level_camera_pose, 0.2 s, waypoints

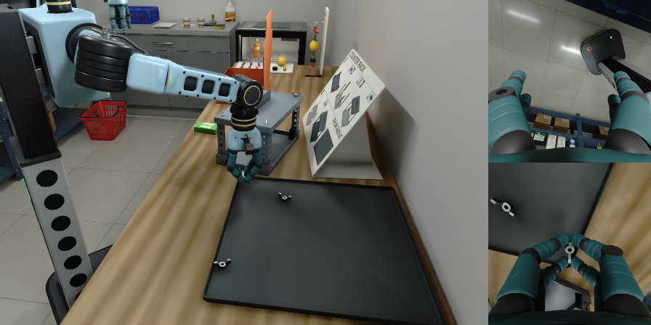R -1 484 804, 0 100 0, -99 0 -17, 0, tips 19 -6 131, 19 8 131, -19 7 130, -19 -8 131. L -467 230 1469, 0 100 0, 14 0 -99, 112, tips 19 66 131, 19 -66 131, -19 -66 131, -19 66 131. Base. Camera 1404, 0 49 87, 100 0 0
R500621451500600500401500483000t500500500i500500500m500500500r500500500 L383558617500600500514500401112t500500500i500500500m500500500r500500500 B500500500

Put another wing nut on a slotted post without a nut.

R500612451500600500423500436000t499508496i500487494m500490495r500511495
